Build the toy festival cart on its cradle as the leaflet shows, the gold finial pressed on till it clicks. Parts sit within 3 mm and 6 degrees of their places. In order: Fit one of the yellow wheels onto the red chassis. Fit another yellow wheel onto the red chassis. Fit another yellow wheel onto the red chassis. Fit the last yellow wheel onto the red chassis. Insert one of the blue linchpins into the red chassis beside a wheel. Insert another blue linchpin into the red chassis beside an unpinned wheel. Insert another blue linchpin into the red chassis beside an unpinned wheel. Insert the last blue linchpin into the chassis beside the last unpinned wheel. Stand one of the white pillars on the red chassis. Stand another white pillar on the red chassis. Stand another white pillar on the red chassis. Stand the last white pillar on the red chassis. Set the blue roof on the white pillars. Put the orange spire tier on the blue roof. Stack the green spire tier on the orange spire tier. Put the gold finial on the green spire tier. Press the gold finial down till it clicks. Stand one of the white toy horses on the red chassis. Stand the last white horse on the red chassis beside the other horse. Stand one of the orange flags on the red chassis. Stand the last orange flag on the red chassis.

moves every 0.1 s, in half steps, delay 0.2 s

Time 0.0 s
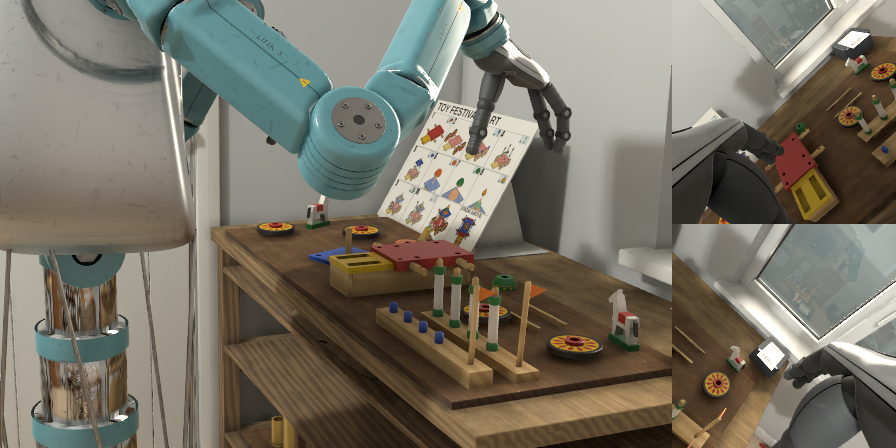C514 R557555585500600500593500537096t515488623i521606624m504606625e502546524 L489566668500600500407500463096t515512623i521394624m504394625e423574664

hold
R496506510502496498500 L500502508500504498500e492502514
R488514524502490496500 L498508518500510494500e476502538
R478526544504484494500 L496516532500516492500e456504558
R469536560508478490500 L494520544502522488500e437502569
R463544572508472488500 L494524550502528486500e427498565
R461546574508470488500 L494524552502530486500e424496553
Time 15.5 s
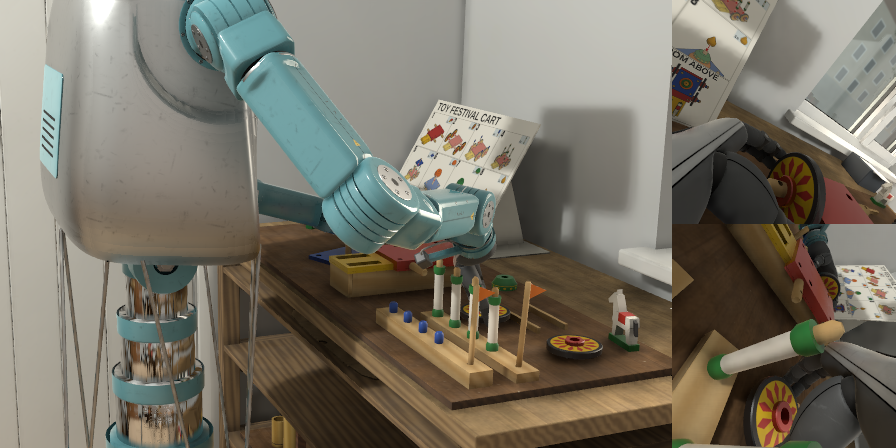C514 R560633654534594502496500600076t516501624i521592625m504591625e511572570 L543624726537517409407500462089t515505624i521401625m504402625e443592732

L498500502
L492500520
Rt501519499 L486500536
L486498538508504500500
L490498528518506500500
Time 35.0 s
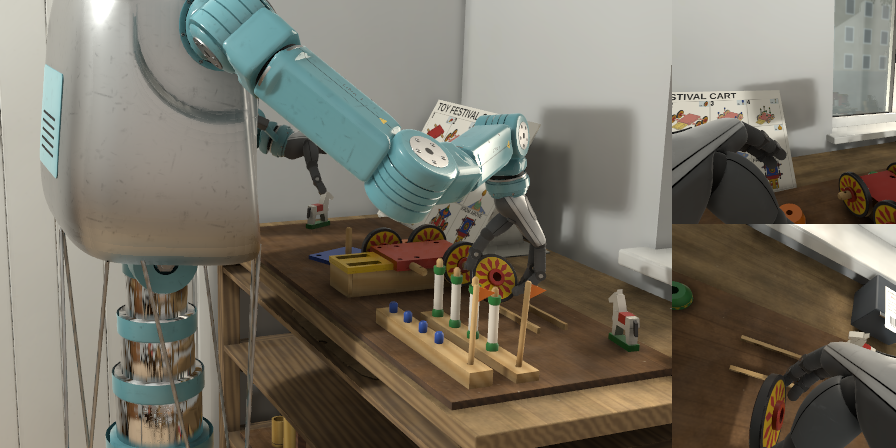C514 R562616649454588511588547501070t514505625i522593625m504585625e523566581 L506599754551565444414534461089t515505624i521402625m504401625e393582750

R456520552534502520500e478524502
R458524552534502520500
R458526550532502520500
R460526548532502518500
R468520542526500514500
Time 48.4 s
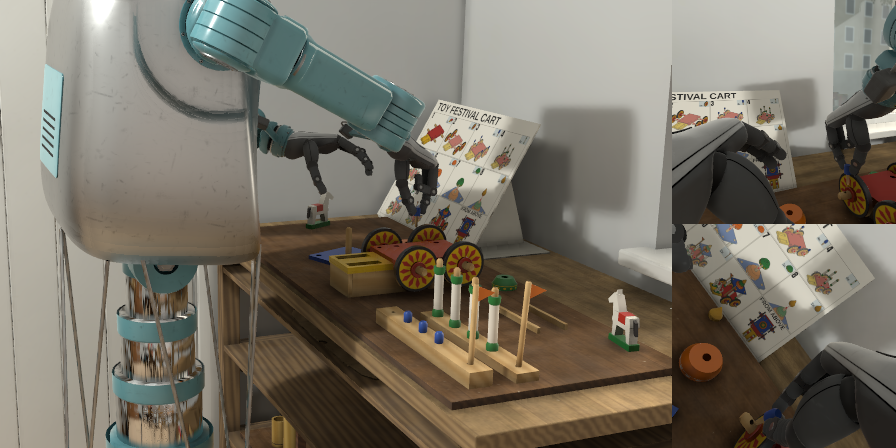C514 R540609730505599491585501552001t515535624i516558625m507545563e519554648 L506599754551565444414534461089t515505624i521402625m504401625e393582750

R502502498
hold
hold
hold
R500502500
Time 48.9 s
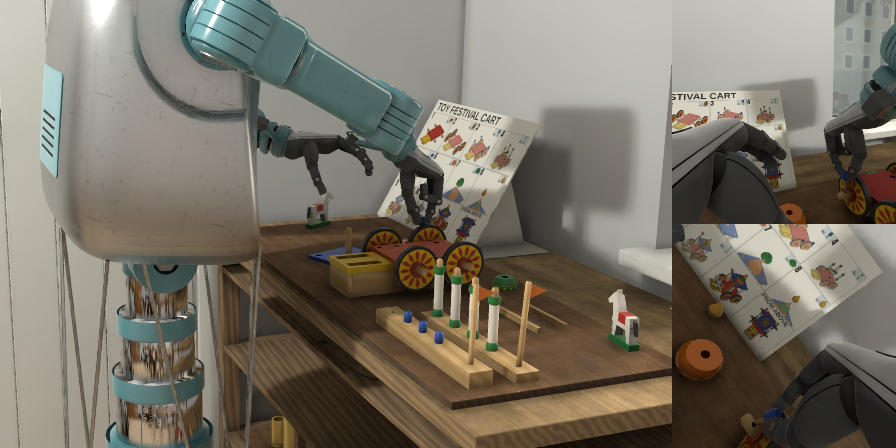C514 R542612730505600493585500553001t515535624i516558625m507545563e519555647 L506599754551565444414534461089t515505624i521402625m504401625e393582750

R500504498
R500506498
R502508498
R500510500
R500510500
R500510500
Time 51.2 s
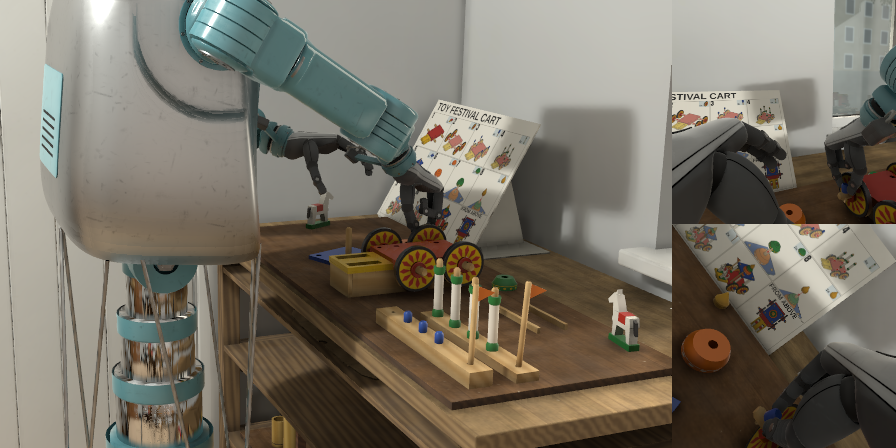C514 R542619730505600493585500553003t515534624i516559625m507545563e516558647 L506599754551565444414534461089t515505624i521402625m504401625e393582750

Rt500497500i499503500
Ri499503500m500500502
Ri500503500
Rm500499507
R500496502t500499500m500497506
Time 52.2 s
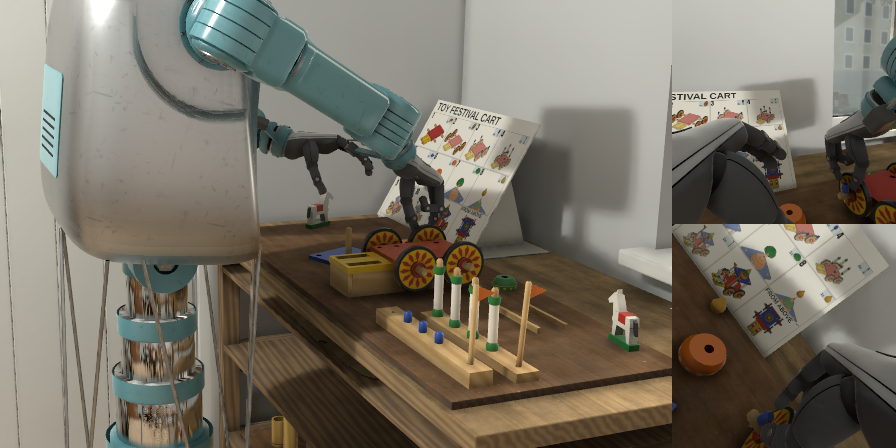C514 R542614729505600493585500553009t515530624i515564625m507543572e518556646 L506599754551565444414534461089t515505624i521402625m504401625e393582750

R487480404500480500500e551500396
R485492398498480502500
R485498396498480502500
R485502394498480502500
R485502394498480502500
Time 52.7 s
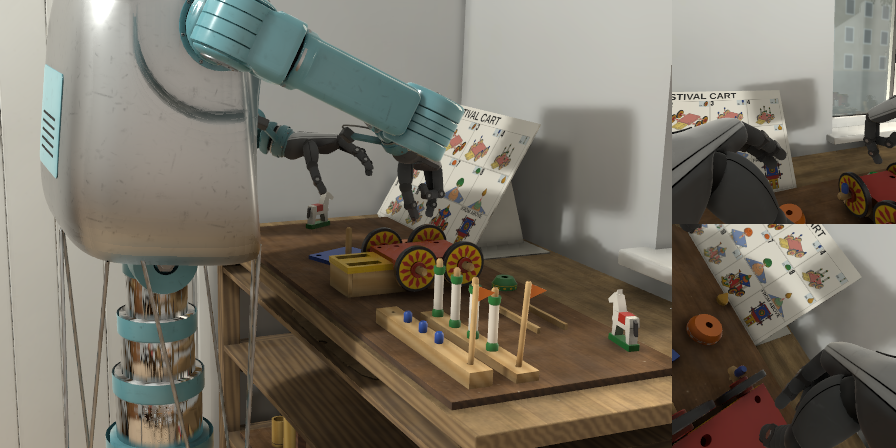C514 R539605709507600495574498567010t515529624i516565626m506543574e532554623 L506599754551565444414534461089t515505624i521402625m504401625e393582750

R483502396498480502500e507484388
R483502396498480502500e499478388
R485504396498480502500e489476386
R485510396498480502500e479476386
R485516398498480500500e471474388
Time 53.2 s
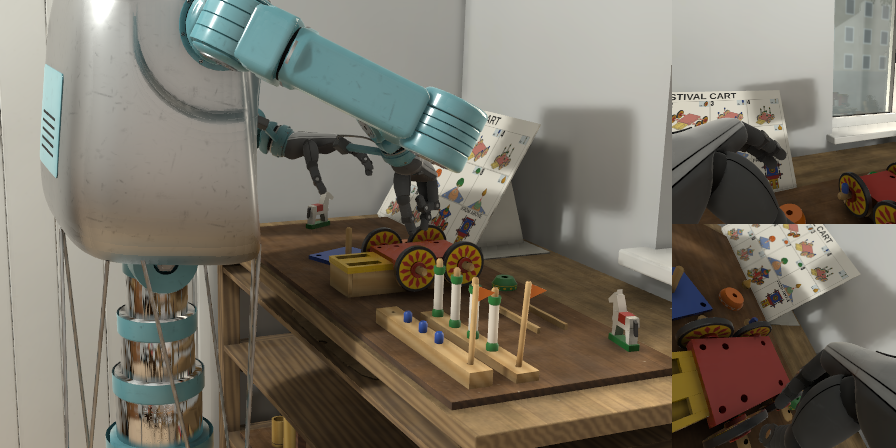C514 R535605682508600495561499579010t515529624i516565626m506543574e535552593 L506599754551565444414534461089t515505624i521402625m504401625e393582750

R485522398500478500500
R485528400500478502500
R487534402498480502500
R487538408498482502500
R489538416500482500500
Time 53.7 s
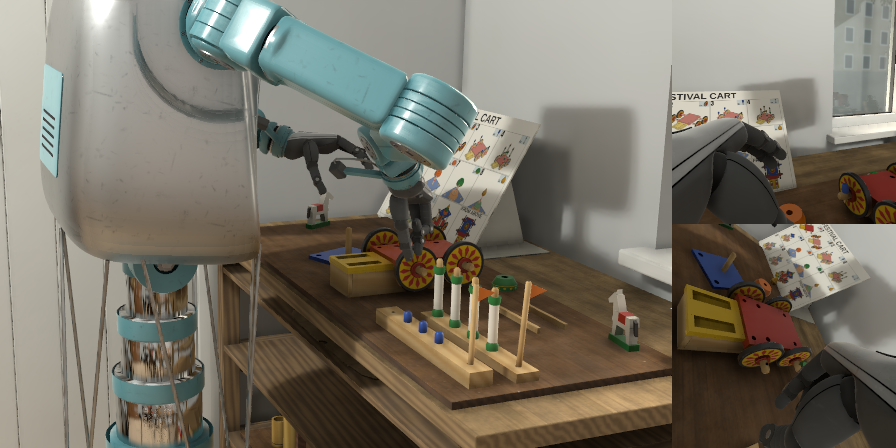C514 R531610655508600497545499590010t515529624i516565626m506543574e526545563 L506599754551565444414534461089t515505624i521402625m504401625e393582750

R491532432500486500500
R492524450500490500500
R496514474
hold
R500500500
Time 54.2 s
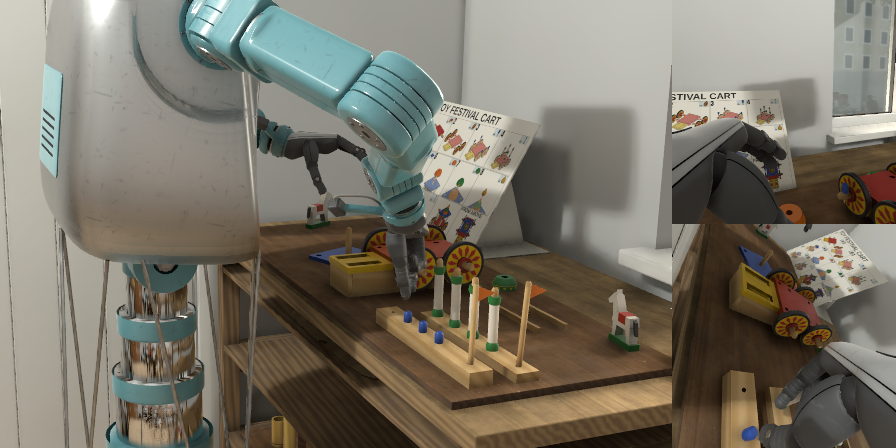C514 R528618635509600498531500595010t515529624i516565626m506543574e514538548 L506599754551565444414534461089t515505624i521402625m504401625e393582750

hold
R500502500
R500516500
R500532500t500502500i500497500
R500538500t500504500i500495500
R502534500i500495500
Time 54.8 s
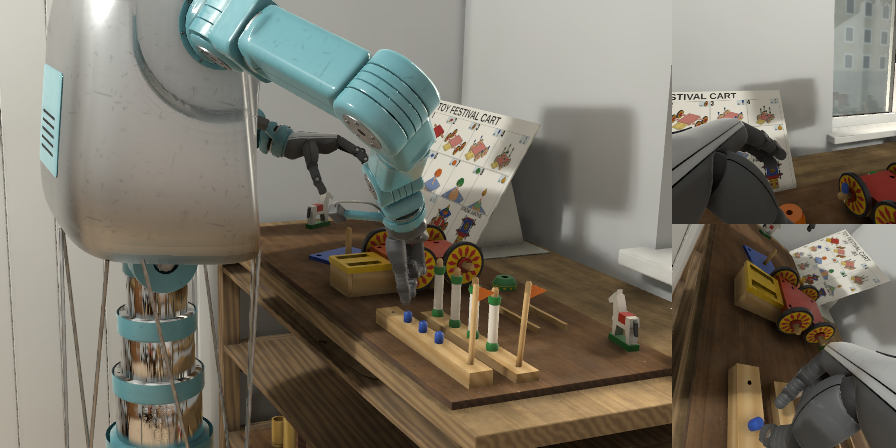C514 R528619634509600497531500595010t515529624i516565626m506543574e514539547 L506599754551565444414534461089t515505624i521402625m504401625e393582750

R500520500t499503500i500494500
Rt499503500i500494500
R500500500t500503500i501494500
Rt500501500i500497499
Rt501506498i501493497m500500498
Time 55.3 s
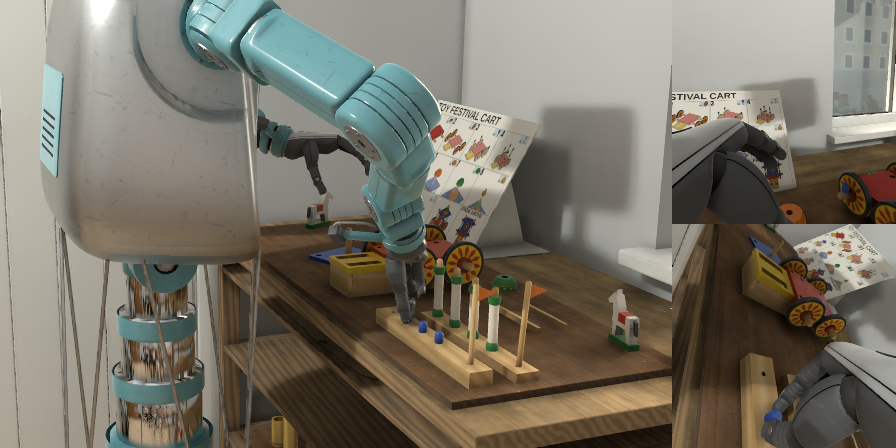C514 R528627634508600497531500595003t515533624i516559626m506543575e514542549 L506599754551565444414534461089t515505624i521402625m504401625e393582750

Rt502511496i502489495m500500497
Rt502513495i502488495
Ri502488496m500500497
Rt501512496m500500497
Rm500500497
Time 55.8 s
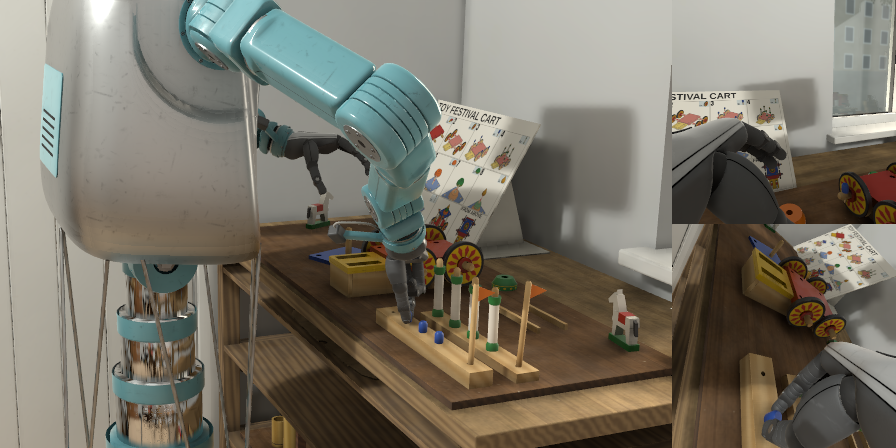C514 R529627634509600497531500595001t515534624i516556625m506543572e514542549 L506599754551565444414534461089t515505624i521402625m504401625e393582750

Rm500500497
hold
R500498500m500500497
R500486500
R500472500m500500497
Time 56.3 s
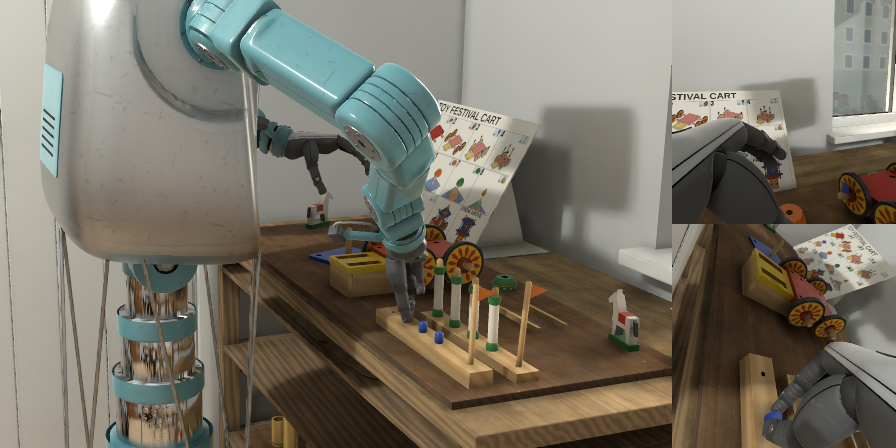C514 R528627634509600497531500595001t515534623i516557625m506544568e514542549 L506599754551565444414534461089t515505624i521402625m504401625e393582750

R500460498
R500454506m500500497
R498452536498502502500e522494516
R495454570498508502500e546514544
R493456592500510500500t502512497m500501499e557526568
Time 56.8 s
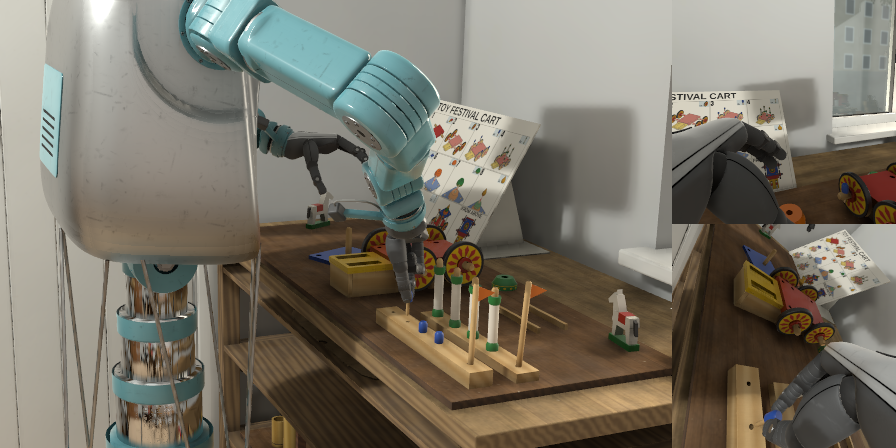C514 R529618635509600497531500595001t515534623i516557625m506544564e514539547 L506599754551565444414534461089t515505624i521402625m504401625e393582750

R489456602500512500500
R483462606500516500500
R479472608500518500500
R477482608500520498500
R473488608500522498500e527546634
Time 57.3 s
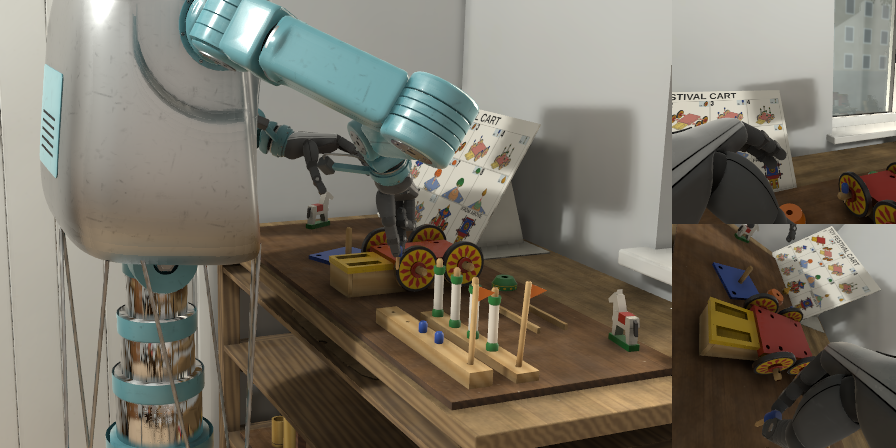C514 R526608657507600496540501592001t515534624i516557625m506545563e527545566 L506599754551565444414534461089t515505624i521402625m504401625e393582750

R469494608502524500500e513542640
R467498610502526500500e499538642
R467500608500526498500e483534640
R467500608500526498500e471526636
R469502608500528500500e461520630
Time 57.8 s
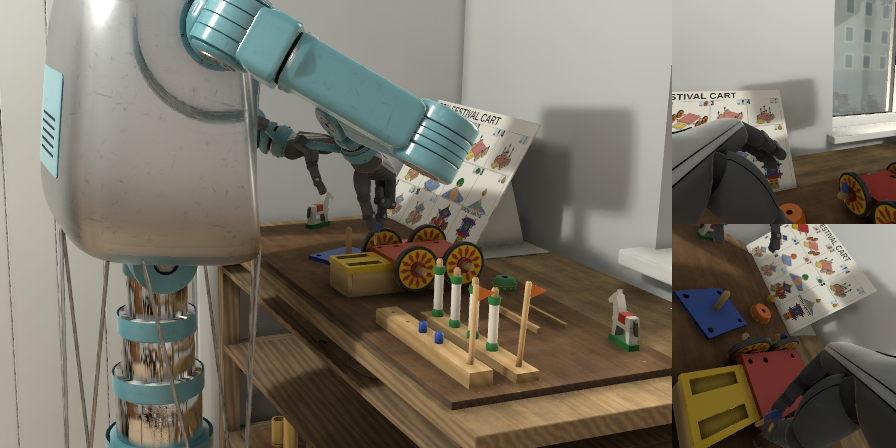C514 R518605689506600494561501579001t515534624i516557626m506545563e533557602 L506599754551565444414534461089t515505624i521402625m504401625e393582750

R479502606500530500500e453512622
R497506592502534498500e451506602
R513510574502536498500e455500580
R532514550502536498500
R544516530502534498500
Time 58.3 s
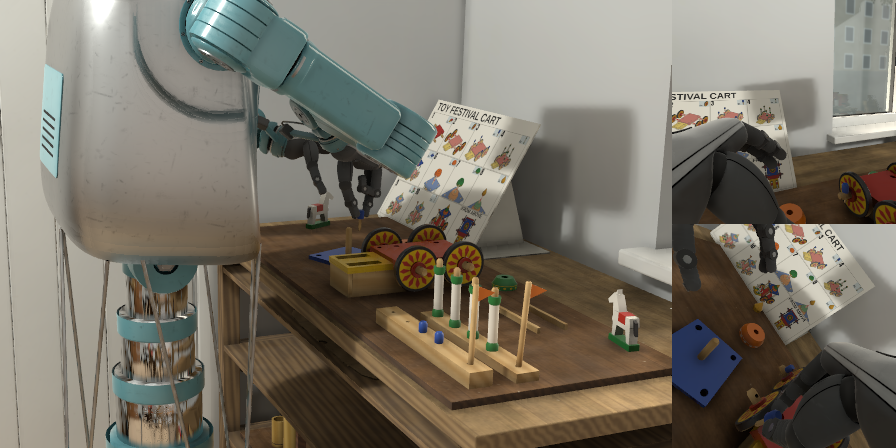C514 R513606713505600492579501562001t515534624i516557626m506545563e522562635 L506599754551565444414534461089t515505624i521402625m504401625e393582750

R538526516500526500500
R524532508500516500500
R512524504
R504510502502502498500
hold
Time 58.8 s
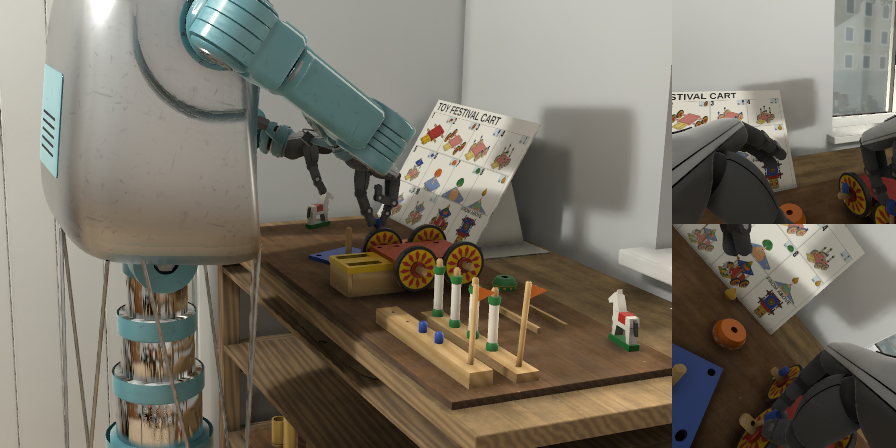C514 R521611721503600491592501539001t515534624i516557626m506545563e515562645 L506599754551565444414534461089t515505624i521402625m504401625e393582750

hold
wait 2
R500502500502500500500
R500506500
R500510498
R502510500
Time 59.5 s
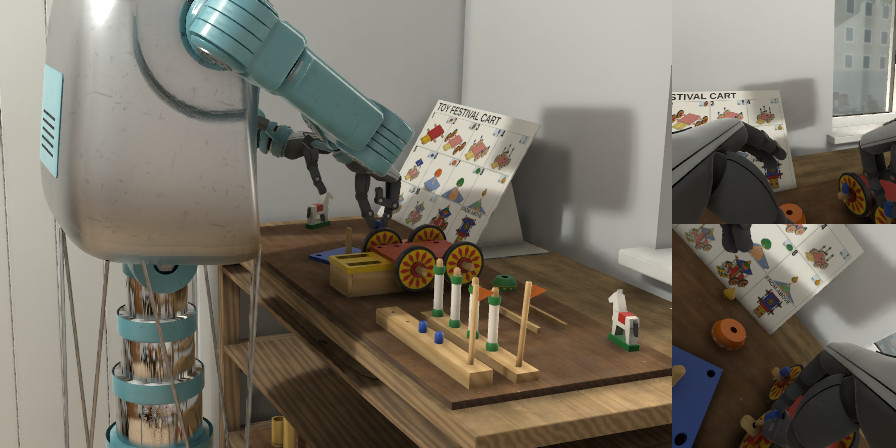C514 R521613722503600492593500538001t515534624i516557626m506545563e515563644 L506599754551565444414534461089t515505624i521402625m504401625e393582750

R500510500
R498510500
R500510500
R500510500
R500510500
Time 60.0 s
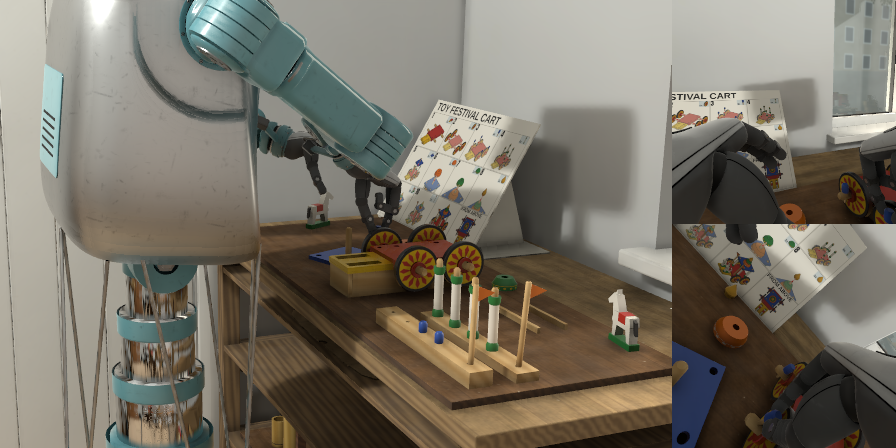C514 R521615722503600493593500538001t515534624i516557626m506545563e514564644 L506599754551565444414534461089t515505624i521402625m504401625e393582750

R500508500
R500508500
R500510500
R500510500
hold
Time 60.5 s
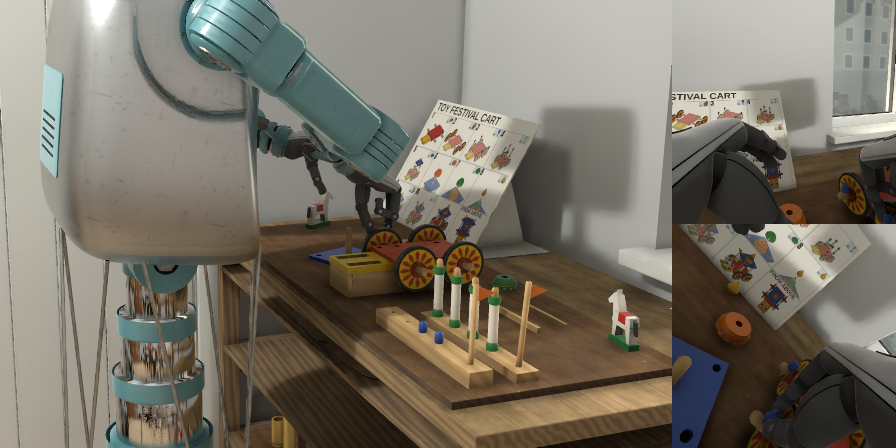C514 R521618721503600493593500538001t515534624i516557626m506545563e514565644 L506599754551565444414534461089t515505624i521402625m504401625e393582750

hold
Rt502509497i502491497
Rt501503499i501497499
Rt500499500i500501500
Rt500499500i499501500
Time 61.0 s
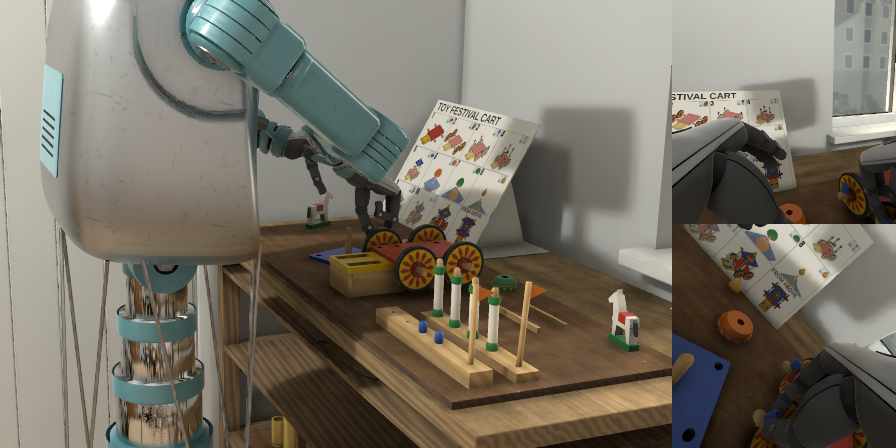C514 R521619722503600493593500538001t515534624i516557626m506545563e513565644 L506599754551565444414534461089t515505624i521402625m504401625e393582750

Rt500498500i499502500
Rt500498500i499502500
Rt500496500i500504500
Ri500504500m500500501
Rt500499500i500504499m500499505
Rm500499504
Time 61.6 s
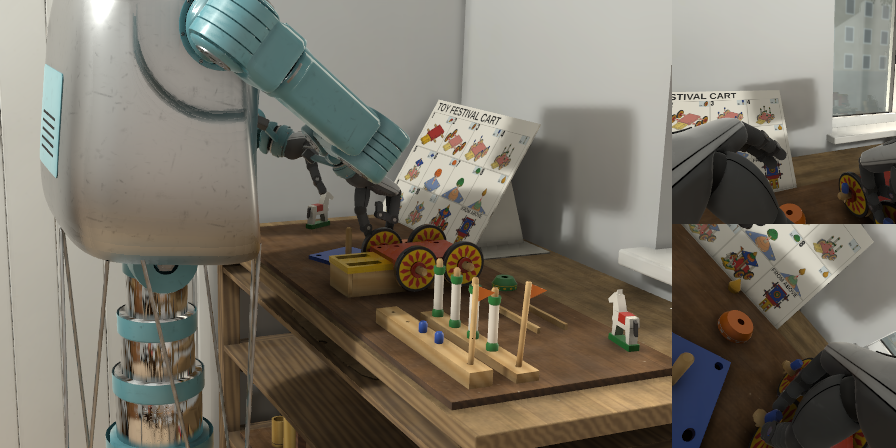C514 R521619721503600493593500538007t515531624i515560626m506545563e513565644 L506599754551565444414534461089t515505624i521402625m504401625e393582750

R500496500m500499507
R500476500i499501500
R502454498m500501504e518480500
R502432482500492500500m500501503e536472484
R504424460500484500500t500499500m500499503e558458462
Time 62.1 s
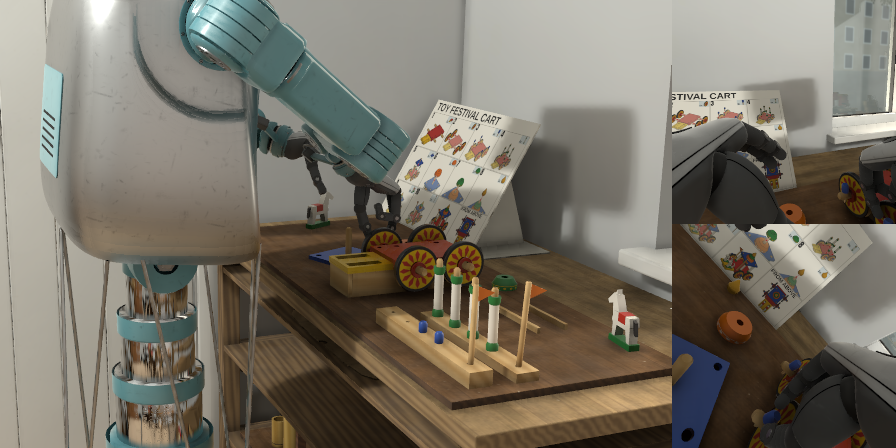C514 R521617721503600493593500538009t515530624i515564625m507543570e514565644 L506599754551565444414534461089t515505624i521402625m504401625e393582750

R509438428498480500500m500499503e567464433
R513462404498480500500e561480409
R513482392498480500500e551492390
R513494388498480502500
R513498388498480502500
